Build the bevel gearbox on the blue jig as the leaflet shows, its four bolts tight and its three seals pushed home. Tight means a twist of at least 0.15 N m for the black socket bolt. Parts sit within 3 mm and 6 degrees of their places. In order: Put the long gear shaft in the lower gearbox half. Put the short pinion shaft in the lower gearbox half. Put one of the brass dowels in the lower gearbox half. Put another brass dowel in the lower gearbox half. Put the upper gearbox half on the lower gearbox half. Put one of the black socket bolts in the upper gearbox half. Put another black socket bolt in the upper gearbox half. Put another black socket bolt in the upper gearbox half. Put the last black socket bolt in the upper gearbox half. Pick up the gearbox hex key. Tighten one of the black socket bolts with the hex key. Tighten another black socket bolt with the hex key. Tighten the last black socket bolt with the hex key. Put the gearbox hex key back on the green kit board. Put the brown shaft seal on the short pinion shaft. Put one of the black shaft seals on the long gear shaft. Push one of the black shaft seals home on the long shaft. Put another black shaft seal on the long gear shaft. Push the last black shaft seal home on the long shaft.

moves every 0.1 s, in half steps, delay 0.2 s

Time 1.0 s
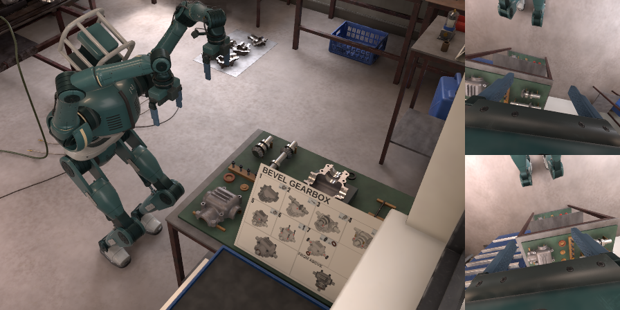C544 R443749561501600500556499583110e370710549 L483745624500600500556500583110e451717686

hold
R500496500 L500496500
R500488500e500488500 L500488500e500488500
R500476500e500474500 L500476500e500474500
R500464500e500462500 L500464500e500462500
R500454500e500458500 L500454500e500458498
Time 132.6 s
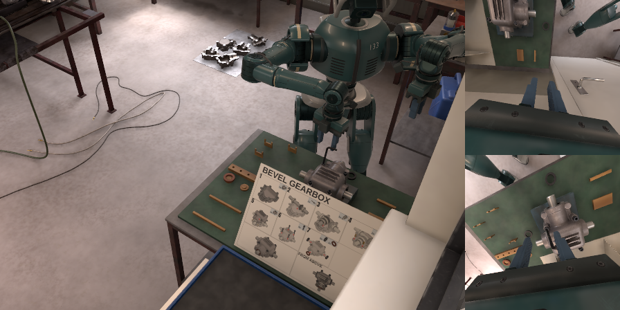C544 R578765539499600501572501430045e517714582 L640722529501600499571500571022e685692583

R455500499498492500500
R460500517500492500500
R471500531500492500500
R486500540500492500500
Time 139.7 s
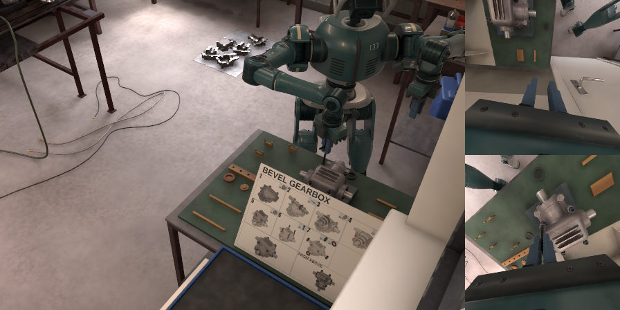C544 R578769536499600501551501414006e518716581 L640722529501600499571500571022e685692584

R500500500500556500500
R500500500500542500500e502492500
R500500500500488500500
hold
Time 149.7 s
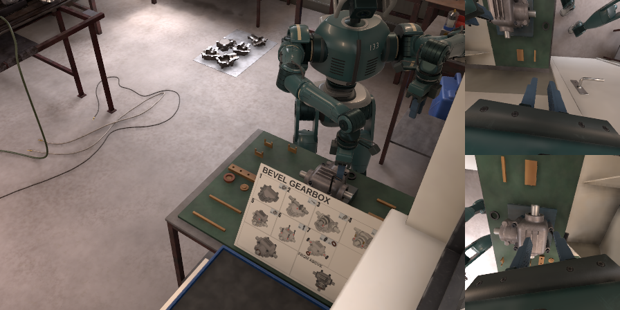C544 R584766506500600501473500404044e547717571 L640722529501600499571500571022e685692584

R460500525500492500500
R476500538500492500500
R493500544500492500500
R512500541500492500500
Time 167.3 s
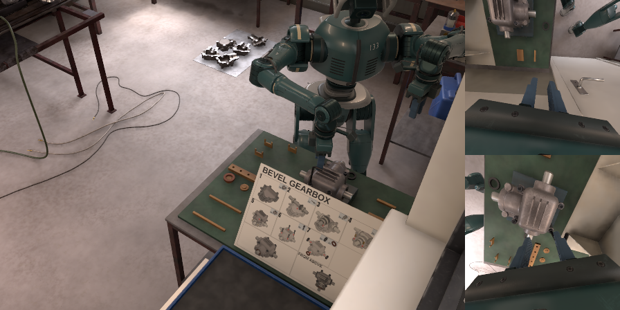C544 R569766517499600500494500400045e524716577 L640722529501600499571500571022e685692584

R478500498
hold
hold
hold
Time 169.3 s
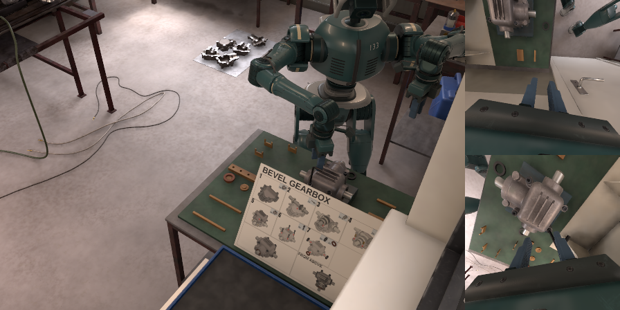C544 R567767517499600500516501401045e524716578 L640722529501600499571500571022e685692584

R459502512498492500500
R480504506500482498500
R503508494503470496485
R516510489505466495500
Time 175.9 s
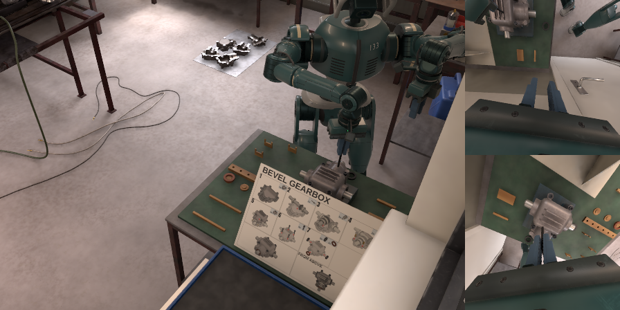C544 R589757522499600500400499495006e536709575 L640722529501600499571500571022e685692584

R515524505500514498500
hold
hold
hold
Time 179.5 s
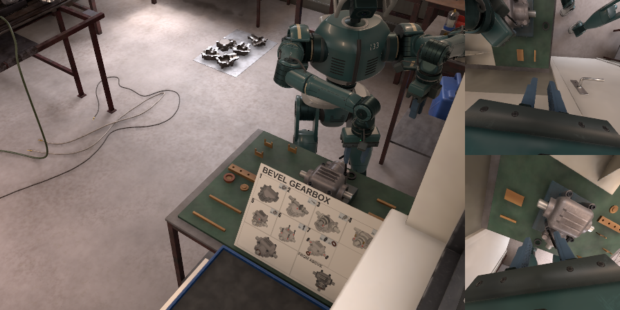C544 R597765521500600500400500495045e544713572 L640722529501600499571500571022e685692584

R523500539500490500500
R538500526500492500500
R545500511502492500500
R541502490502492500500
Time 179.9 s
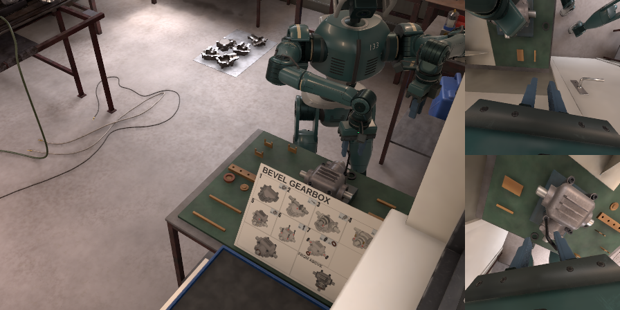C544 R599766530500600500401500488045e538711574 L640722529501600499571500571022e685692583

R535502476500492500500
R519500463500492500500
R502500460500490500500
R481502462500490500500
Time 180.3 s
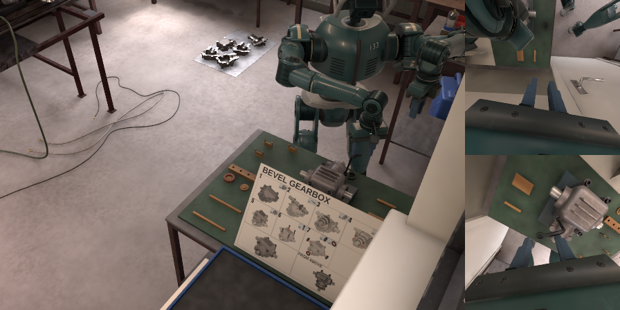C544 R607766527499600500402499482045e546712572 L640722529501600499571500571022e685692583

R467502473500492500500
R457500490498492500500
R456500508498492500500
R460500525500492500500
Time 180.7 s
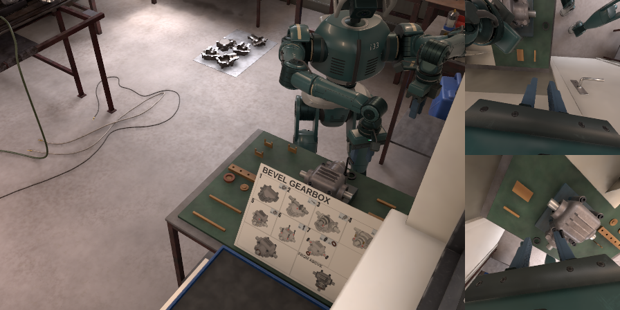C544 R603766520499600501403499476044e549714571 L640722529501600499571500571022e685692583

R474500538500492500500e455486514
R495500544500492500500
R514500545500492500500
R528500534500492500500
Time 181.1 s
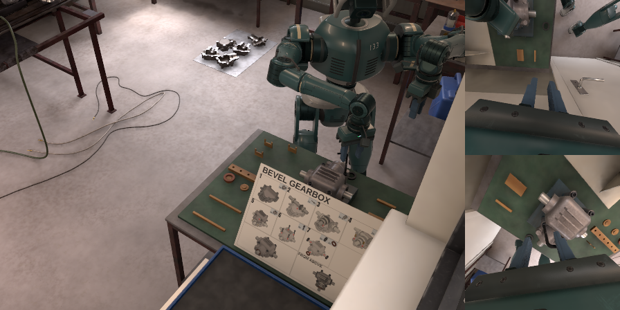C544 R596766526500600500405499470045e539713573 L640722529501600499571500571022e685692583

R539500518502490500500
R543500498502490500500
R542500484502492500500
R527500469500492500500
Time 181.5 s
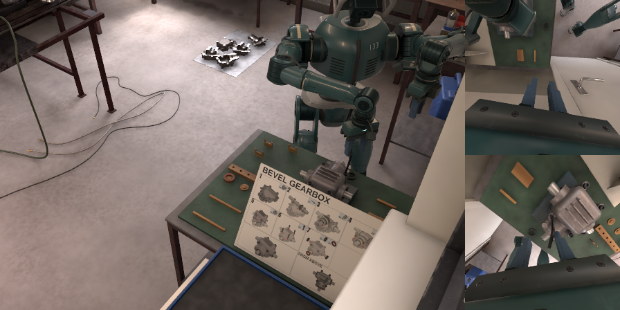C544 R602766531499600500407499464045e539711574 L640722529501600499571500571022e685692583

R510502461500492500500
R490502459498492500500
R474502466498492500500
R461500480500490500500
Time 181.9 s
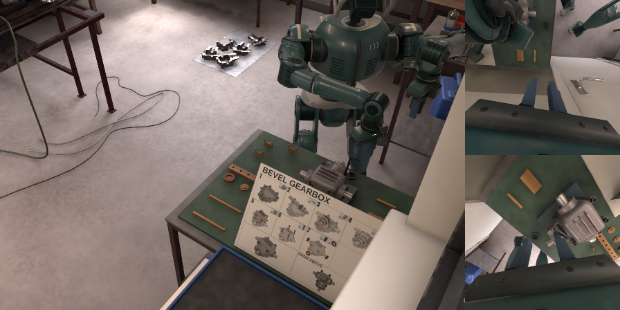C544 R606766525499600500409499459045e548713572 L640722529501600499571500571022e685692584

R456500497500490500500
R458500516500492500500
R466500530500492500500
R481500525
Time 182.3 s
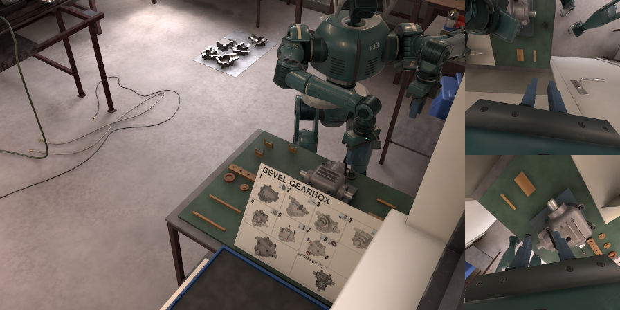C544 R598766522499600500412499453045e544714572 L640722529501600499571500571022e685692584

hold
hold
hold
R504500519500496500500
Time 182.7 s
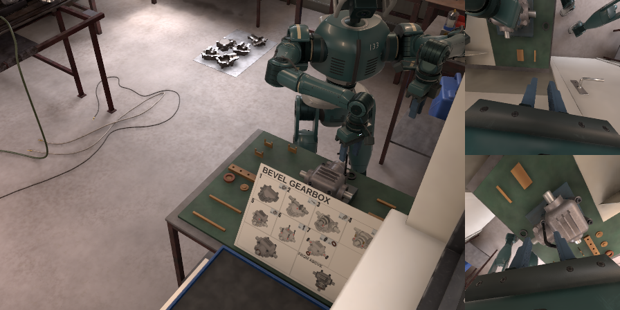C544 R595766526499600500413499450045e537713574 L640722529501600499571500571022e685692583

R509500536500492500500
R521500539500492500500
R533500527500492500500
R543500508500492500500
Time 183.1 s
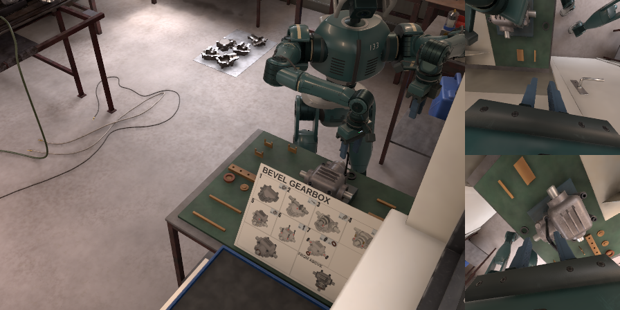C544 R596766531499600500415499447045e536713574 L640722529501600499571500571022e685692583

R544500492500490498500
R533500476500492498500
R518500463500492500500
R498502459500492500500
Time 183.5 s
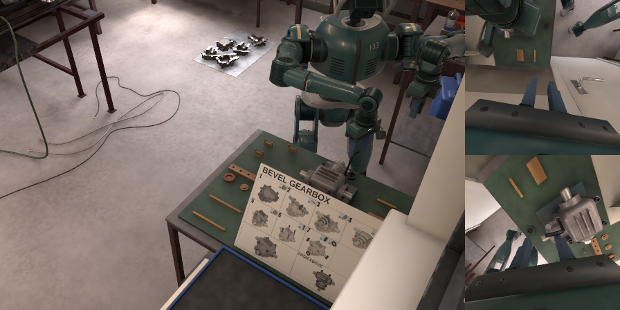C544 R604766532500600500419500442045e541713573 L640722529501600499571500571022e685692583

R481502462500490500500
R467500473500490500500
R458500488500492500500
R456500506500492500500
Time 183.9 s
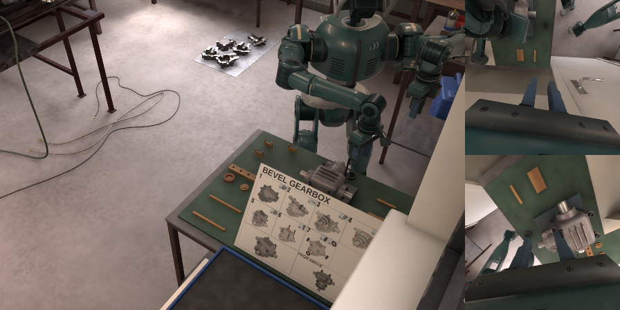C544 R603767524500600500422500437044e546714572 L640722529501600499571500571022e685692584

R461500523500492500500
R474500538500492500500
R488500540500490500500
R498504520498480498500
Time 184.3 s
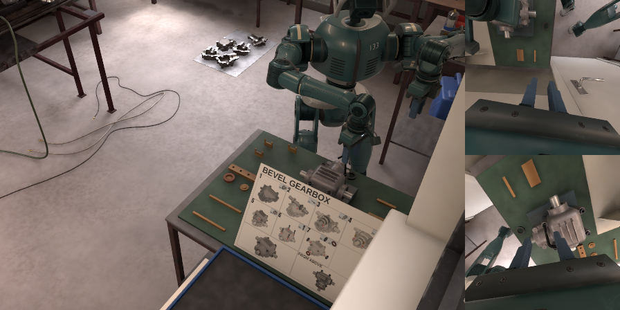C544 R595767526500600500426500432045e538714573 L640722529501600499571500571022e685692583

R499508496499472496485
R500510482497466495500
R498510477497464495500
R498510479497466495500e498506500
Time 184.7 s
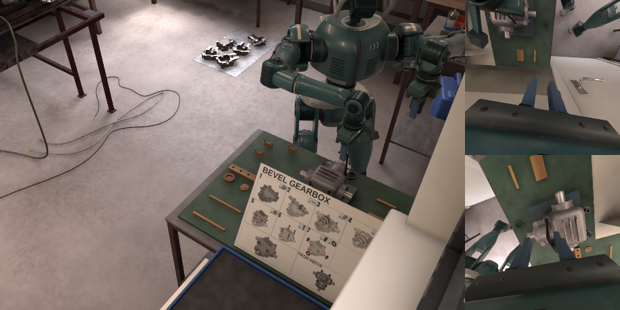C544 R594768529502600499438500422040e533715574 L640722529501600499571500571022e685692584

R500508482497468495500
R500504488497480495500
R499502494498492498500
hold
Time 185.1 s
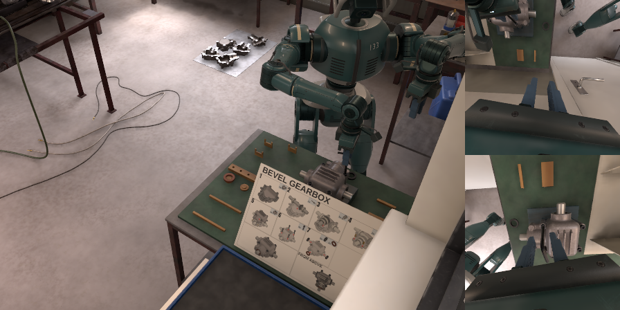C544 R594769525506600497459500409030e533717574 L640722529501600499571500571022e685692583

R500500500
hold
hold
R500500502496496501486
R501500504494490501470
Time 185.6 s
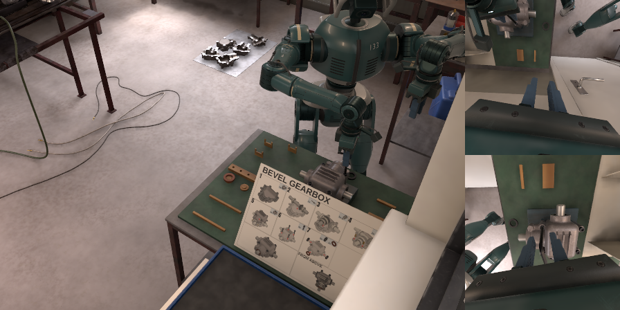C544 R594770524507600497460500408030e533717574 L640722529501600499571500571022e685692583

R499500504494492501500
hold
R500500500
hold
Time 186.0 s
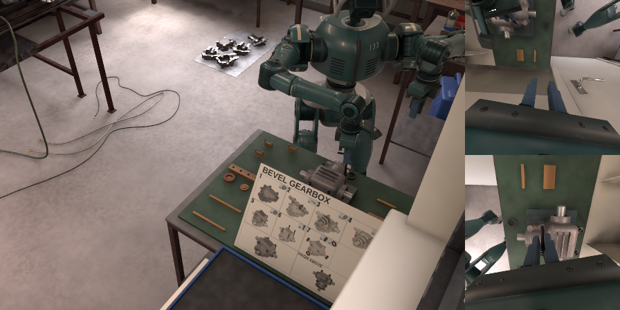C544 R594770525506600493464496407007e531717574 L640722529501600499571500571022e685692583

hold
R500500500502500500500
R505500497507500507500
R507500493514508513500
R505498493510544510500
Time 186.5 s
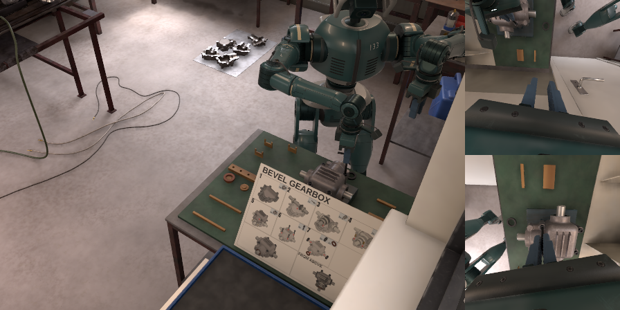C544 R594770525506600494464496407006e531717574 L640722529501600499571500571022e685692583

R502500498504584503500
R500500500498606500500
R500500500498604500500
R500500500500566500500
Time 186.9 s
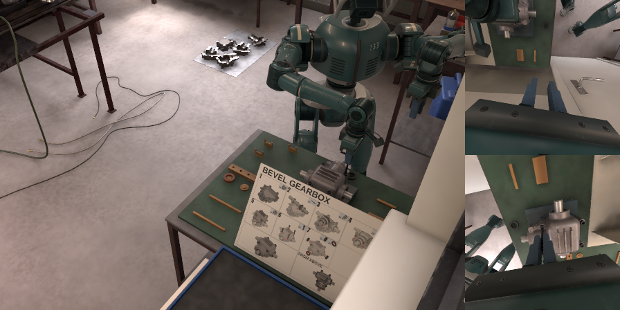C544 R595770524499600500438500422006e538716573 L640722529501600499571500571022e685692583

hold
hold
hold
R500500500500524500500
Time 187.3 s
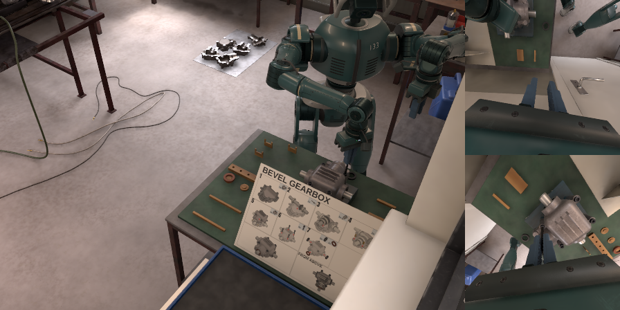C544 R595770524500600500408500461006e538715573 L640722529501600499571500571022e685692583

R500500500498548500500
R500500500498556500500
R500500498500556500500e504488503
R500498498500558500500
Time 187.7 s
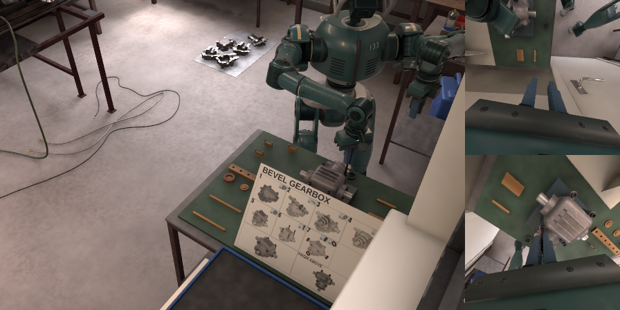C544 R595770524500600500403500476006e538715573 L640722529501600499571500571022e685692583

R500498500500558502500
R500498500498556502500
R500498500498558500500
R500498500500560500500
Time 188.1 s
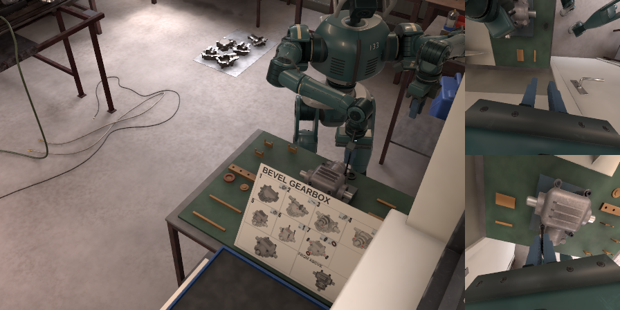C544 R595770524500600501402500518006e539713573 L640722529501600499571500571022e685692583

R500500500500482500500
hold
R500500500500478502500
hold
